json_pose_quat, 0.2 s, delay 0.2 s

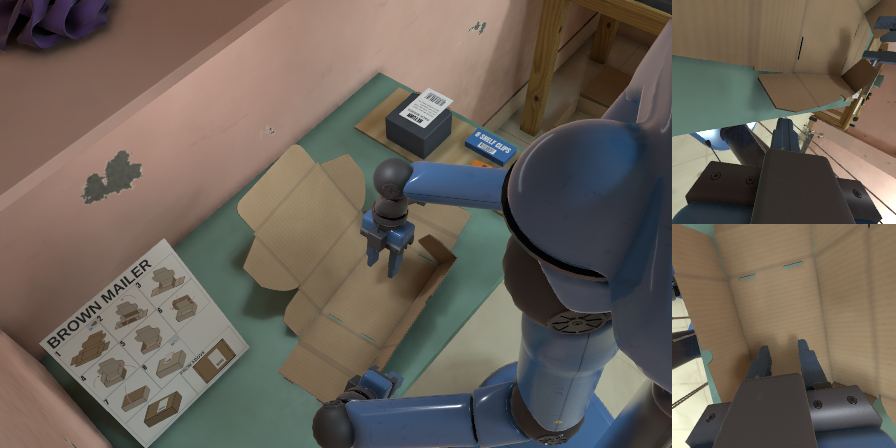R 450 13 74, -2 25 -97, 100 -1 -2, 40. L 300 200 53, 3 -72 -69, 1 -69 72, 0. Base. Camera 23 555 1195, 41 -41 -81, -80 -60 -10
{"right": {"position": [0.450, 0.013, 0.074], "rotation": [0.096, -0.706, -0.697, -0.081], "gripper": 0.040}, "left": {"position": [0.300, 0.200, 0.053], "rotation": [0.393, 0.919, 0.009, 0.011], "gripper": 0.000}, "base": [0.000, 0.000, 0.000]}

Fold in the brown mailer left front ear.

{"right": {"position": [0.451, 0.024, 0.011], "rotation": [0.089, -0.693, -0.710, -0.084]}, "left": {"position": [0.303, 0.201, 0.031], "rotation": [0.391, 0.920, 0.014, 0.005]}}
